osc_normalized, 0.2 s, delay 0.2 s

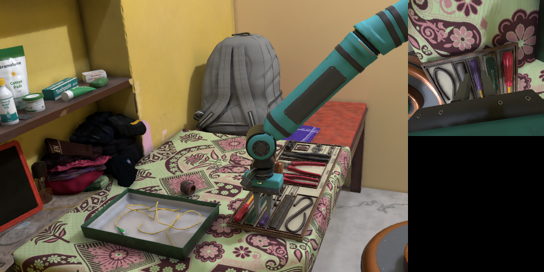R 566 -199 49, 0 -1 -100, 78 -63 0, 24. Base. Camera 931 830 725, -18 -91 -36, -97 23 -8

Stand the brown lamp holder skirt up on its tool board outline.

[0.060, -0.090, 0.035, -0.042, -0.015, 0.366, 0.50, 0.000, 0.000, 0.000]
